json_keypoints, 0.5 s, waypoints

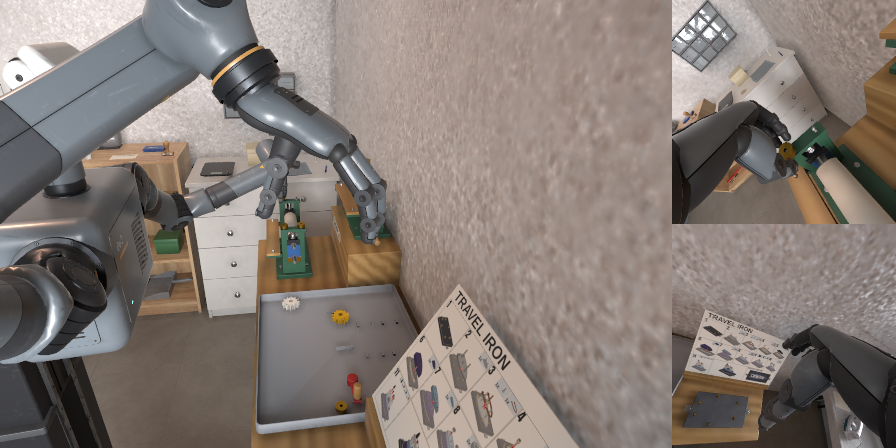R 412 -331 590, 0 0 -100, 91 -42 0, 96, tips 17 -13 122, 29 106 123, 6 107 125, -18 107 121. L 464 689 195, 1 -1 -100, -21 -98 0, 30, tips 17 -23 124, 26 -70 125, 6 -70 125, -13 -40 67. Base. Camera 339 -730 775, 20 88 -44, 97 -22 1
{"right": {"points": [412.1, -331.3, 709.9, 359.3, -306.4, 590.1, 464.4, -355.5, 589.7], "thumb": [16.8, -12.7, 121.9], "index": [29.1, 106.0, 123.5], "middle": [5.6, 107.0, 124.6], "ring": [-18.0, 106.8, 121.1]}, "left": {"points": [462.6, 690.0, 315.3, 458.4, 665.0, 195.4, 468.9, 713.7, 195.2], "thumb": [17.1, -23.5, 123.7], "index": [25.6, -70.0, 124.9], "middle": [5.6, -69.5, 124.6], "ring": [-13.1, -40.3, 66.5]}, "base": [0.0, 0.0, 0.000]}

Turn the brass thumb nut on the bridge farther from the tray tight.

{"right": {"points": [412.7, -331.3, 709.7, 359.9, -306.3, 590.0, 465.0, -355.4, 589.5]}, "left": {"points": [465.5, 689.6, 316.3, 471.5, 672.0, 196.2, 458.1, 707.4, 196.3], "thumb": [17.0, -25.7, 123.8], "index": [24.7, -60.2, 125.0], "middle": [5.6, -60.5, 124.7], "ring": [-13.3, -40.6, 65.9]}}
